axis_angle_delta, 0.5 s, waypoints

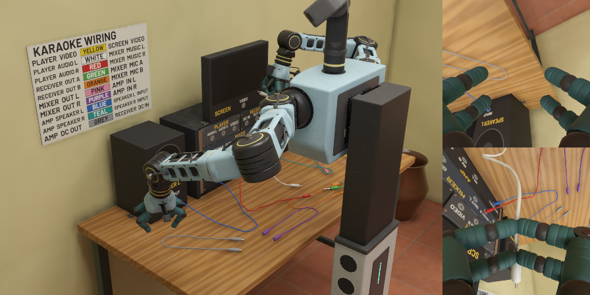R 380 -148 371, 10 30 -95, -93 36 2, 0, tips 19 -5 109, 19 6 110, -19 6 106, -19 -7 106. L 292 485 191, 26 -15 -95, 51 86 0, 57, tips 19 36 119, 19 -37 119, -19 -37 119, -19 36 119. Base. Camera -706 1323 1015, 61 -67 -41, -74 -67 -1

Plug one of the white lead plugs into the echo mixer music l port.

right position: 3.1 10.7 -11.5; rotation: -0.30 0.22 -0.93 42.8; thumb: 0.0 1.3 -1.2; index: 0.0 -1.9 -1.9; middle: 0.0 -1.3 -1.2; ring: 0.0 1.3 -1.2
left position: 0.0 0.1 -0.1; rotation: -0.92 -0.22 -0.33 0.1; gripper: 5.7; thumb: 0.0 0.0 0.0; index: 0.0 0.0 0.0; middle: 0.0 -0.1 0.1; ring: 0.0 0.0 0.0
base: 0.0 0.0 0.0
